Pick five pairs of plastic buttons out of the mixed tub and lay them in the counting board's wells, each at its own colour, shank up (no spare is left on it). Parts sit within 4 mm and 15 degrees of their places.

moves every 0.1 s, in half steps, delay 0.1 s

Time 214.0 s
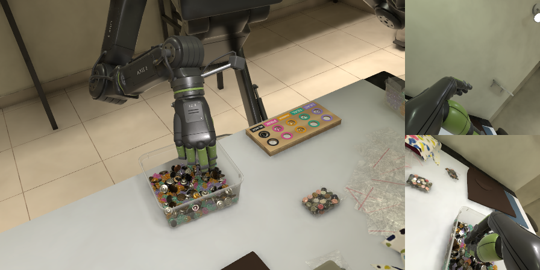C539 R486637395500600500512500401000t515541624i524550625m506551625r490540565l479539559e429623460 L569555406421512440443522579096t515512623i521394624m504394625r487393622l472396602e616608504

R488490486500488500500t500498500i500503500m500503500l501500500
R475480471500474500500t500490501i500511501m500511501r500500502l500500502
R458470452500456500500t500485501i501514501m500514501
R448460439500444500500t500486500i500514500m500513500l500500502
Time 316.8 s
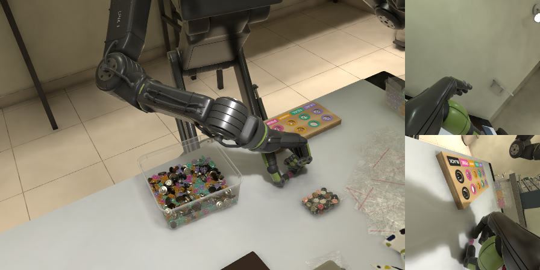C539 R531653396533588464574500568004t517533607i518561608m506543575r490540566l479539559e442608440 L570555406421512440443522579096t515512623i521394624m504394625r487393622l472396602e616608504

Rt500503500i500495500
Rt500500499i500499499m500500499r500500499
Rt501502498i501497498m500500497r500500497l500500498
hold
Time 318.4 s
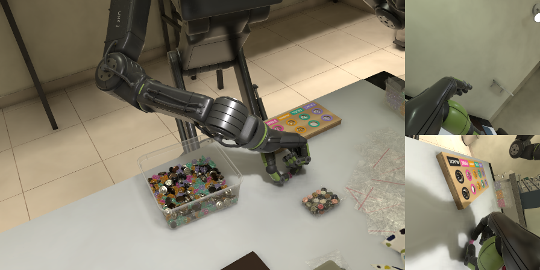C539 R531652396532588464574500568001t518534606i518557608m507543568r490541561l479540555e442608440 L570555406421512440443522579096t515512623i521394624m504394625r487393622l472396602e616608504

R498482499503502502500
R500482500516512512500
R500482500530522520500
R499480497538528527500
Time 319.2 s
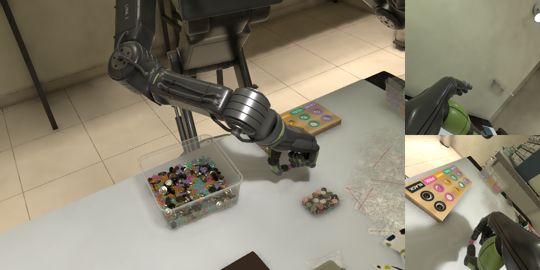C539 R530647396503600495589499546001t518534607i518557608m507543568r490541561l479540555e452599434 L570555406421512440443522579096t515512623i521394624m504394625r487393622l472396602e616608504

R497494501505504503500
hold
hold
R502498513508506502500
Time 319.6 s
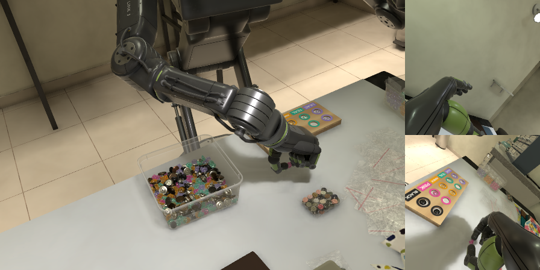C539 R530646397500600500591500542001t518534607i518557608m507543568r490541561l479540555e455597433 L570555406421512440443522579096t515512623i521394624m504394625r487393622l472396602e616608504

R504496528520514502500
R508496549532526505500
R510494566543534507500
R513494577550540506500
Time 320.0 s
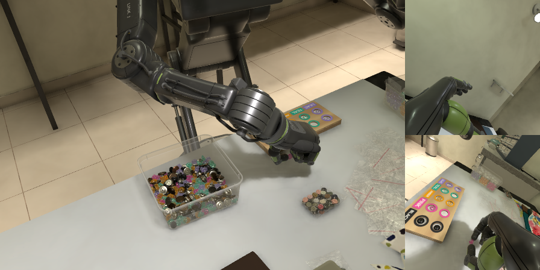C539 R531645405498598518596496529001t518534607i518557608m507543568r490541561l479540555e454599434 L570555406421512440443522579096t515512623i521394624m504394625r487393622l472396602e616608504

R511496576552542507500
R508498572552540507500
R503502567549536508500
R497506552539530504500
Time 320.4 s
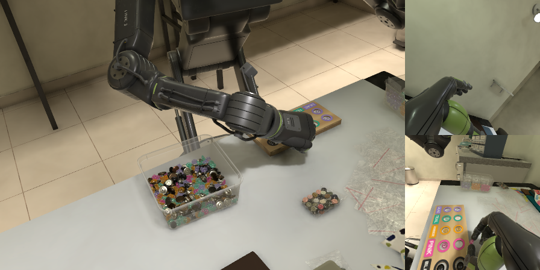C539 R534644420503587550600495501001t518534607i518557608m507543568r490541561l479540555e449606439 L570555406421512440443522579096t515512623i521394624m504394625r487393622l472396602e616608504

R496504535527520502500e477518515
R497502517513510501500
hold
hold
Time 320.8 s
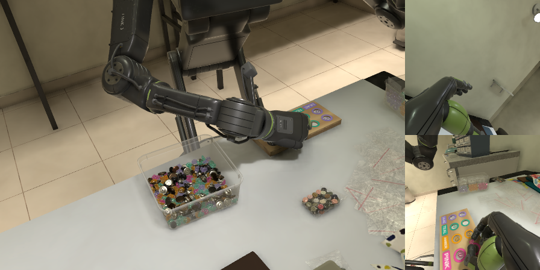C539 R534645429511574566599500484001t518534607i518557608m507543568r490541561l479540555e445611442 L570555406421512440443522579096t515512623i521394624m504394625r487393622l472396602e616608504

hold
R497504501
R497510501
R497514501
R498514499
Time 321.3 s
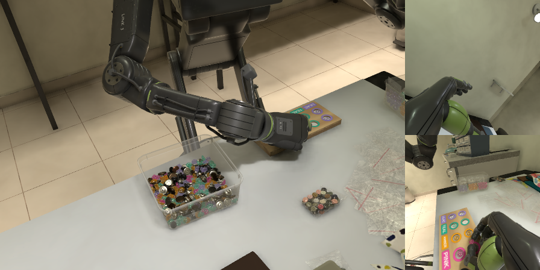C539 R534646428511574566599500484001t518534607i518557608m507543568r490541561l479540555e445611443 L570555406421512440443522579096t515512623i521394624m504394625r487393622l472396602e616608504

R498512499
R499506502
R499502502
hold
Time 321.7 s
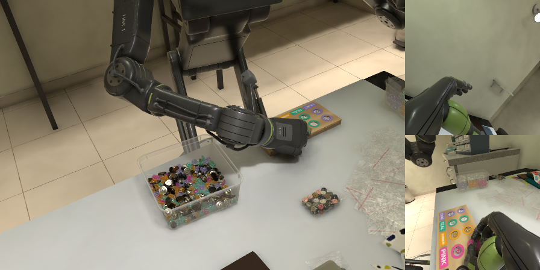C539 R534649428511574566599500484001t518534607i518557608m507543568r490541561l479540555e445612443 L570555406421512440443522579096t515512623i521394624m504394625r487393622l472396602e616608504

hold
Rt499501499
Rt499500500i500499500
Rt500499500i500501500
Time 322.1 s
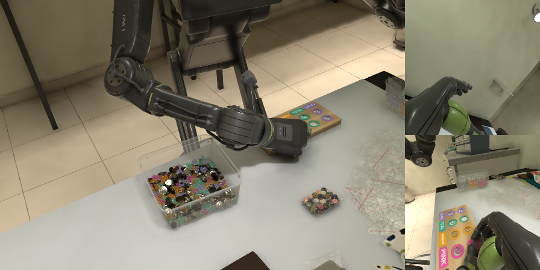C539 R534649428511574566599500484001t518534606i518557608m507543568r490541561l479540555e445612443 L570555406421512440443522579096t515512623i521394624m504394625r487393622l472396602e616608504

Rt500496500i499503500
Rt500494500i499505500
Ri499507500m500500502r500500502l500500502
Ri499507500r500499503
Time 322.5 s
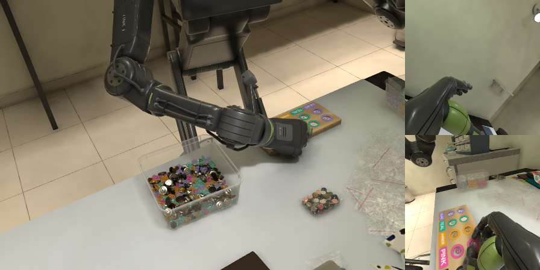C539 R534649428511574566599500484008t518529606i518561608m507543568r490541561l479540555e445612443 L570555406421512440443522579096t515512623i521394624m504394625r487393622l472396602e616608504

Ri499506500m500500504r500499503
Rm500500504r500500502l500500502
Rt499502500i500499500r500500502l501499503
Rt500504499i501495499m500501500r500501500l501499501
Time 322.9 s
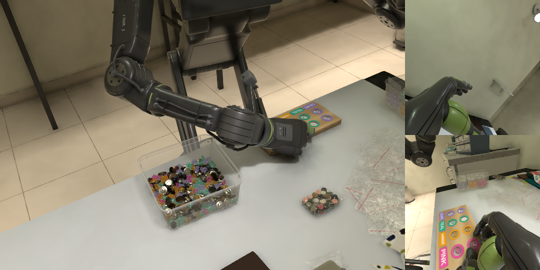C539 R534649428511574566599500484012t518527606i517567607m507543573r490540564l478540558e445612443 L570555406421512440443522579096t515512623i521394624m504394625r487393622l472396602e616608504

Rt500505498i501494498m500500497r500500497l500500498
R499498502i501496499l501500497
R499496502t500499501i500502502m500500502r500500502l500500501
R499494502i499503502m500500502r500500502l500500502
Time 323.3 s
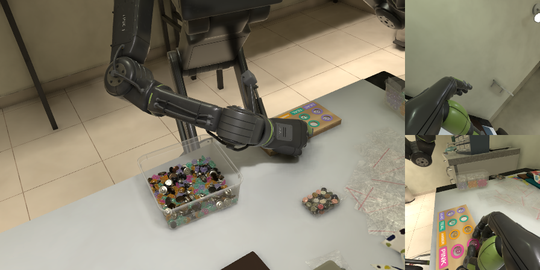C539 R534649428511574566599500484005t518532605i518561606m507543571r491540562l479539557e445612443 L570555406421512440443522579096t515512623i521394624m504394625r487393622l472396602e616608504

R497488501t500497501m500500503r500500502l500500502
R497482501497498501500r500500502l500500501
R496480502479490499500
R495482504462482498500
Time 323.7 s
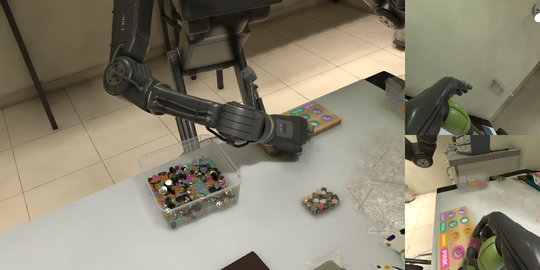C539 R534647428510576564599500486009t518529606i518564608m507543574r491540566l479539559e445612443 L570555406421512440443522579096t515512623i521394624m504394625r487393622l472396602e616608504

R494482503453478498500
R492482505452476499500
R492480505452476499500
R494482503453478498500
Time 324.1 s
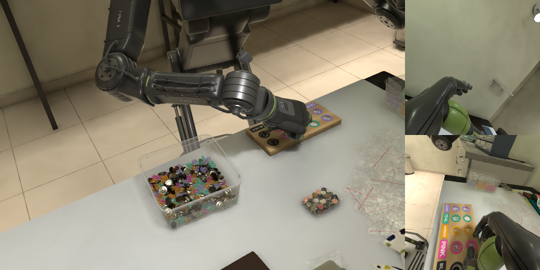C539 R532644428503592539600497501009t518529606i518565608m507543574r491540566l479539559e442608441 L570555406421512440443522579096t515512623i521394624m504394625r487393622l472396602e616608504

R494482503453478498500
R492484505456478500500
R495488504473486498500
hold
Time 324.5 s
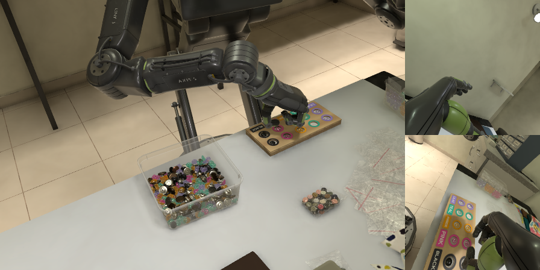C539 R531641427500600504598500519009t518529606i518565608m507543574r491540566l479539559e438605439 L570555406421512440443522579096t515512623i521394624m504394625r487393622l472396602e616608504

hold
R499498502500500500500
hold
hold
Rt500497504i500504506m499500504
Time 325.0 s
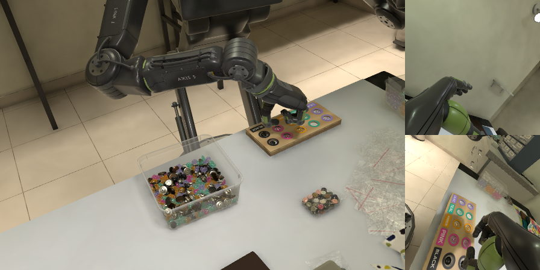C539 R531640427500600500598500521009t518529606i518565608m507543574r491540566l479539559e438605439 L570555406421512440443522579096t515512623i521394624m504394625r487393622l472396602e616608504

Rt500487514i500517515m499504520
Rt500473518i502530516m498525542
Rt499466512i503531509m500549543
Rt499473503i506521501m500556526
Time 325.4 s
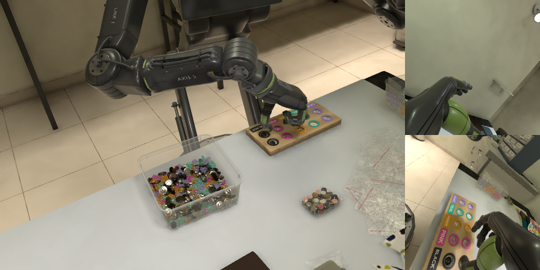C539 R531640427500600500598500521050t518508624i518590625m504557610r491540566l479539559e438605439 L570555406421512440443522579096t515512623i521394624m504394625r487393622l472396602e616608504

Rt498486498i505509499m502534507
Ri503503499m501517500
hold
R497498498498502499500t499504501i500494501m500493500
